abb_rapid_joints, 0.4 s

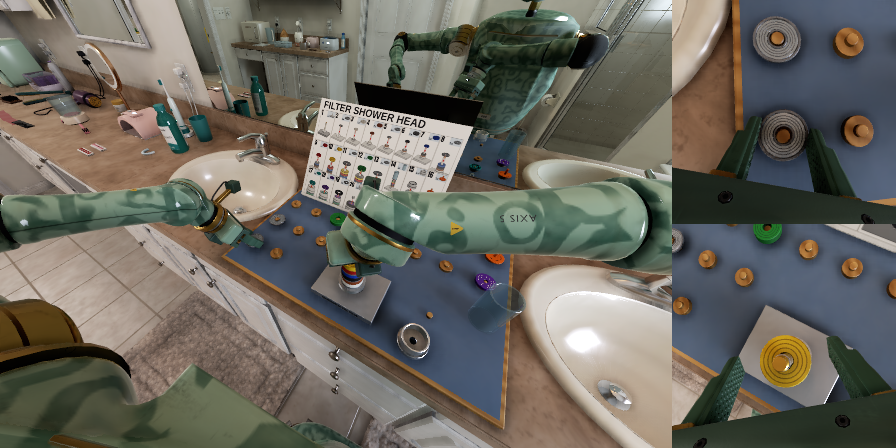R joints 105 2 -97 110 -140 89 53, 414 112 138, 39 26 -88, 55 -83 0, 80. L joints -37 86 25 120 84 -52 -155, 431 405 34, 45 -18 -88, -36 -93 1, 44. Torso joints 295. Base. Camera 157 34 493, 64 29 -71, 42 -91 0
T_ROB_R: MoveAbsJ [105.2,1.9,-97.3,109.6,-140.5,88.9,53.4], vmax, fine, tool0;
T_ROB_R: g_MoveTo 80.3;
T_ROB_L: MoveAbsJ [-37.0,85.5,24.6,120.3,84.4,-52.1,-154.6], vmax, fine, tool0;
T_ROB_L: g_MoveTo 44.0;
Set_torso [294.9];
Set_base [0.0,0.0,0.0];

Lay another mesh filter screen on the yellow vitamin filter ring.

T_ROB_R: MoveAbsJ [107.5,2.4,-95.2,110.0,-138.0,90.2,52.0], vmax, fine, tool0;
T_ROB_L: MoveAbsJ [-35.5,84.0,28.1,122.6,88.1,-58.5,-153.5], vmax, fine, tool0;
T_ROB_L: g_MoveTo 40.7;
